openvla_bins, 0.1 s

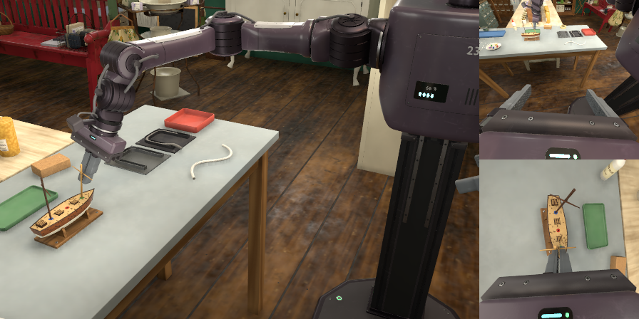R -350 39 1040, -41 85 32, -83 -50 26, 3. L 382 20 743, -68 25 69, 62 -33 72, 110. Camera 642, 0 -88 -47

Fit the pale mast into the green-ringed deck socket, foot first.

126 127 130 118 131 122 0 128 128 128 128 128 128 255
